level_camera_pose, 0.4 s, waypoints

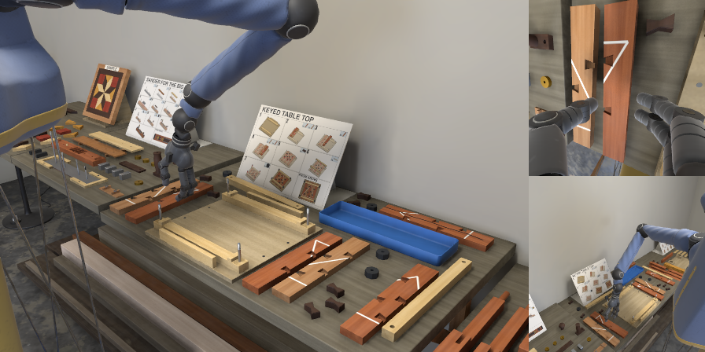R -317 657 1547, -24 95 21, 71 32 -63, 63, tips 0 -43 177, 15 42 178, -15 42 178. Base. Camera 724, -1 37 93, 100 2 0
R421664637476595521571532437063t500500500i500500500m500500500 B500500500

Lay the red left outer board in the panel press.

R419668639500600500575500434063t500499500i500499500
